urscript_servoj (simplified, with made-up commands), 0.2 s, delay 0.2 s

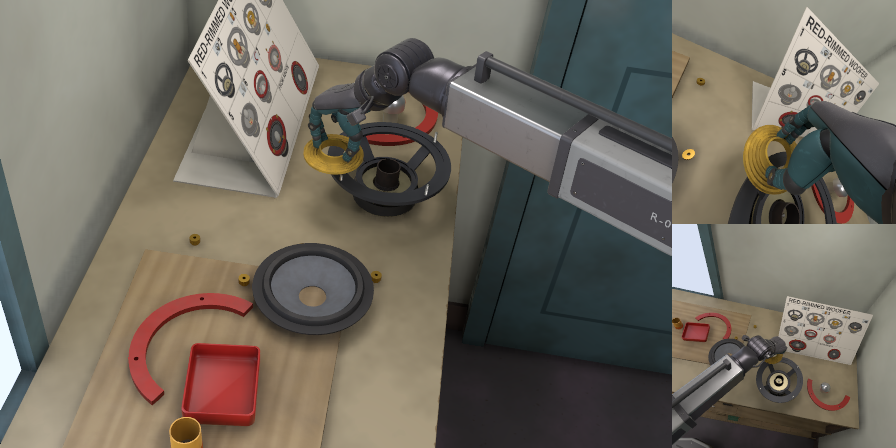R joints 21 87 160 1 -50 -3, 755 -247 147, -1 -1 -100, 95 -32 -1, 42, tips 15 16 122, 24 73 123, 7 74 123, -8 28 65, -17 31 57. Torso joints 703. Base. Camera 383 818 1059, 23 -68 -70, -92 -37 7
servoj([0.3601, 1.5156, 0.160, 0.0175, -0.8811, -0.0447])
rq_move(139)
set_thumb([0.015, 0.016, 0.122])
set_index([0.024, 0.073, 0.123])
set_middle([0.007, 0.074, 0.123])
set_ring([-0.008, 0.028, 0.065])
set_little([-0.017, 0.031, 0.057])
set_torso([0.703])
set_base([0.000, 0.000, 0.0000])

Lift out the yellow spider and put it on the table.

servoj([0.2290, 1.5092, 0.200, 0.0206, -0.8709, -0.0347])
rq_move(180)
set_thumb([0.016, 0.028, 0.120])
set_index([0.024, 0.067, 0.122])
set_middle([0.006, 0.069, 0.122])
set_ring([-0.008, 0.028, 0.064])
set_little([-0.016, 0.030, 0.058])
set_base([0.000, 0.000, 0.0001])
